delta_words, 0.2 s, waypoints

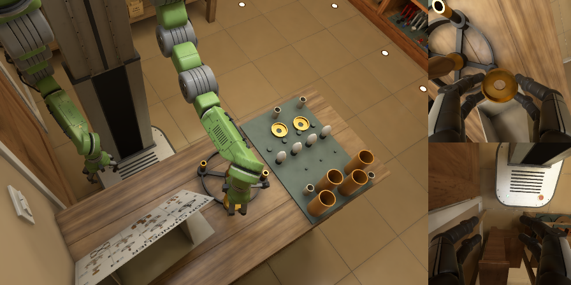R -357 1328 558, 0 100 0, 80 0 60, 70, tips 18 -43 147, 18 43 147, -18 43 147, -18 -43 147. L 149 1042 354, 0 100 0, 8 0 -100, 50, tips 19 33 146, 18 -33 146, -18 -33 146, -18 33 146. Base. Camera 2029, 7 88 48, 100 -8 0

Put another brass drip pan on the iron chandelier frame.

R right 1 away 1 tipaway 0 open 1t500500500i500500500m500500500r500500500 L right 1 tipaway 0 close 15t500486497i500519495m500519495r500480495 B500475500
